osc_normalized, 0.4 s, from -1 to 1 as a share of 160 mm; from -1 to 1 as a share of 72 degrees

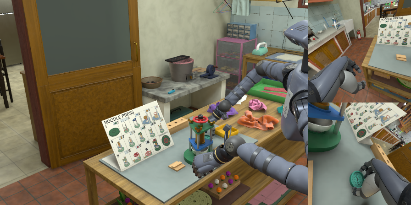R 502 -390 27, 2 0 -100, 97 23 2, 32, tips 15 14 125, 15 79 125, 6 44 72, -10 40 64, -21 39 58. L 441 301 234, 7 -42 -91, -99 -17 0, 15, tips 15 -26 124, 15 -68 125, 7 -43 74, -10 -40 66, -22 -39 59. Base. Camera 317 1412 978, 25 -89 -37, -97 -26 -3

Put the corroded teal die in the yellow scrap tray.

[0.000, -0.001, 0.066, 0.000, 0.000, 0.000, 0.66, 0.000, 0.020, -0.002, 0.001, -0.017, -0.002, 0.000, 0.001, -0.024, 0.000, 0.000, -0.011, 0.000, 0.006, -0.011, 0.000, 0.000, 0.000, 0.000, 0.000, 0.000, 0.68, 0.000, 0.000, 0.000, 0.000, 0.000, 0.000, 0.000, 0.000, 0.000, 0.000, 0.000, 0.000, 0.000, 0.000, 0.000, 0.000, 0.000, 0.000]
